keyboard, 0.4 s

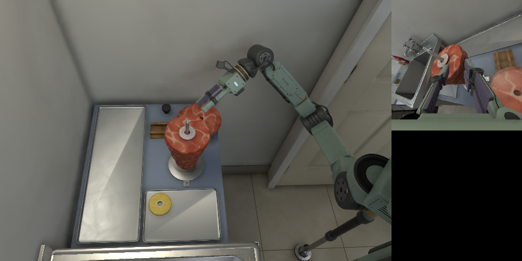R 68 824 636, -72 46 -52, -17 61 78, 33. Base. Camera 1089, 4 84 54, 100 -4 0

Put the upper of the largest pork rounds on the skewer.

> d28 f9 s7 k10 e12 l4
